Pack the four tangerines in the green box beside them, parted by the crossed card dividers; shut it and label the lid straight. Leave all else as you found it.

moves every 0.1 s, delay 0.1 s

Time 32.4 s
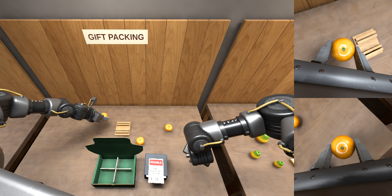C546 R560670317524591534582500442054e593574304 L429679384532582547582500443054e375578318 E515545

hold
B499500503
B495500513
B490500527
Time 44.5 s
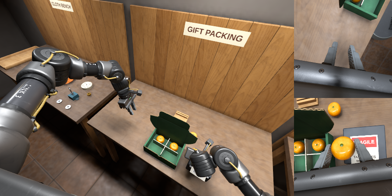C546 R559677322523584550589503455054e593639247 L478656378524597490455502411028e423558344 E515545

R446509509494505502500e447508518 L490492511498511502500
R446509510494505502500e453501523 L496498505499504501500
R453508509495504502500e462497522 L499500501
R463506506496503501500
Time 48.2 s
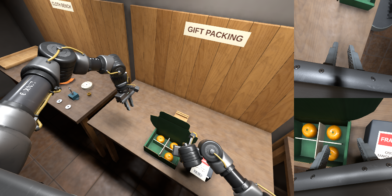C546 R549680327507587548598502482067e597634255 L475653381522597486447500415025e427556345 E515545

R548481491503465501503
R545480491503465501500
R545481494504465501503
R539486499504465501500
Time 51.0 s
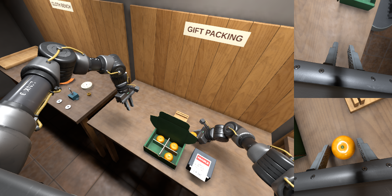C546 R574703361457582539567500574066e601612281 L475654381522597486447500415025e427556345 E515545

hold
R500500500500500500495
hold
R500500500500500500495
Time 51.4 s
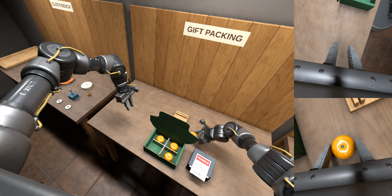C546 R574702361458582539568500574056e601612281 L475654381522597486447500415025e427556345 E515545

hold
R500500500500500500495
hold
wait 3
R501486499
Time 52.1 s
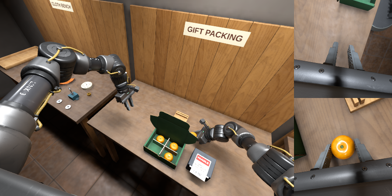C546 R574702361457582539568500574054e601612282 L475654381522597486447500415025e427556345 E515545

R503471497500501500500
R513463490498505500500
R521462481496510500500
R527461475495514499500
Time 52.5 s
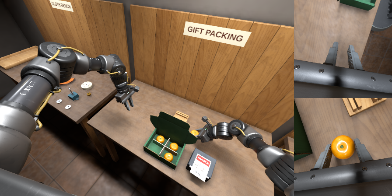C546 R578691358460583539571501570054e615611271 L475654380522597486447500415025e427556345 E515545

R526463469495516499500
R514469462494519499500
R499477455494520499500
R483486452495520498500
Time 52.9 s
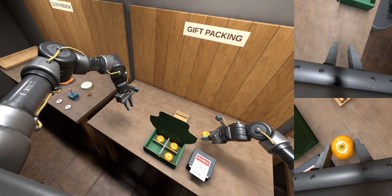C546 R586678346470586541585504553054e626610260 L475654381522597486447500415025e426556345 E515545

R473494453496519499500
R465499457496519499500
R460502462496519499500e480521500
R453504472496520499500e470519519
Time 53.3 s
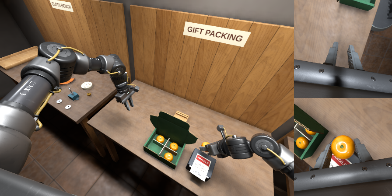C546 R577674327484589542596504526054e628614250 L475654381522597486447500415025e427556345 E515545

R448505484497520499500e463509541
R446506499499520499500e455498558
R446507510500519498500e447489568
R447507518500518498500e441476573
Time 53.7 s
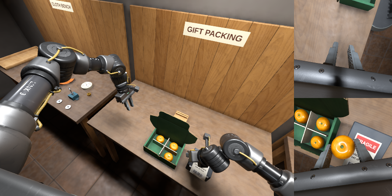C546 R557676320498591542600504497054e614618264 L475653381522597486447500415025e427556345 E515545

R450506522501517499500e437468567
R452506522501517499500e432470554
R452506521501517499500e427475540
R452505521501517499500e425476530
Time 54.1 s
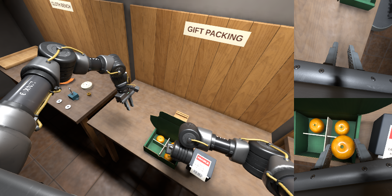C546 R533680329512590542595501470054e581605294 L475654380522597486447500415025e427556345 E515545

R452505520501517499500e424476522
R460504517501514499500e435481511
R469503514501511499500e450490502
R484501507500506500500
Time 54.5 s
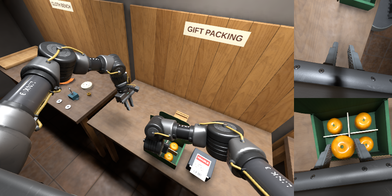C546 R517682337522589539587500451054e558598300 L475654380522597486447500415025e427556345 E515545

hold
hold
hold
R502510503500499500500
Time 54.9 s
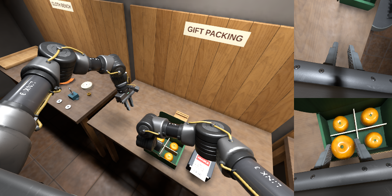C546 R512683339524589538584500446054e551598300 L475653381522597486447500415025e426556345 E515545

R503520506
R503526504
R501526502
R501524500
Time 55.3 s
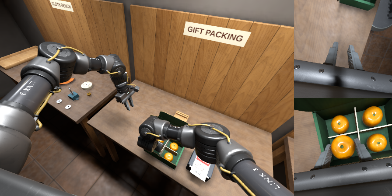C546 R514690340524589538585500447054e551600298 L475654381522597486447500415025e427556345 E515545

R500521500
R500518499
R500515500501500500510
R500509500501500500507
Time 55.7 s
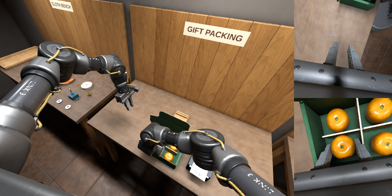C546 R514699341525589538585499447054e547605295 L475653381522597486447500415025e427556345 E515545

hold
hold
hold
hold
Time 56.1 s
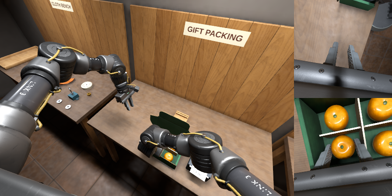C546 R513702340524589539585500447054e547606294 L475654381522597486447500415025e427556345 E515545

hold
hold
hold
hold
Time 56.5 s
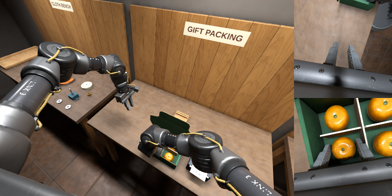C546 R514702340524589539585500447061e547606294 L475654381522597486447500415025e427556345 E515545

R501485500 L516504497497500495500
R501470500500499500500 L532509494494500490500
R505461499499497501500 L546514492492500486500
R512459498499493500495 L551515491491500485500
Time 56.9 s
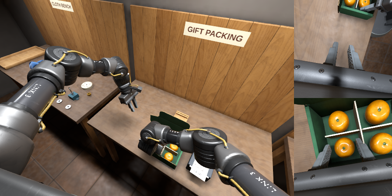C546 R514691340523589539586501449061e553602298 L486657379533592479447500415025e432562345 E515545

R525462494498483500500 L546513491492500486500
R536467489498474500500 L535509494494500489500
R542469486498470500495e577470507 L519504497497500494500
R542470485497469500495 L507501498
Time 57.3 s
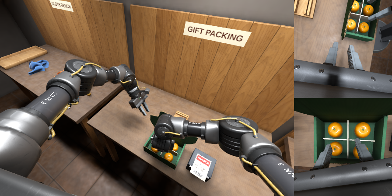C546 R525678337512590542596500473054e570595302 L501661376546584471446500416025e440570344 E515545

R542470485497468500495 L500499499500500499500
R542469485497468500495
R542469484497468500495
R542470485497468500495 L500500500
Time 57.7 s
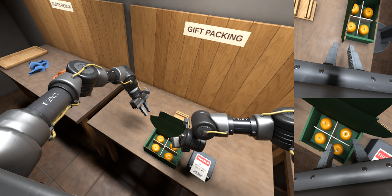C546 R543665331493591540598499518044e602581299 L501661376547583471446501416025e441571344 E515545

R540473486497467500495
R538476489497466501495
R539484498499467501495
R538492508502470502495
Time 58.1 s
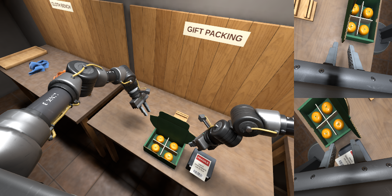C546 R561654327474592528575501566034e631568282 L501661376547583471446501416025e441571344 E515545

R530502516503475503495
R520508519503481503495
R510508513502489501500
R503503505501496500500
